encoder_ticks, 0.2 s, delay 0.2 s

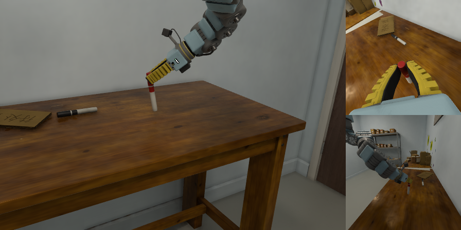R joints -9 31 30 -6 45 -28 60, 774 -171 135, 45 62 -65, 83 -56 4, 14. Torso joints 214. Camera -146 342 414, 78 -52 -36, -54 -84 4
1951,2402,2389,1976,2559,1726,2734,14,214

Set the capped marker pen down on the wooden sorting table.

1821,2396,2388,2001,2414,1751,2825,7,224
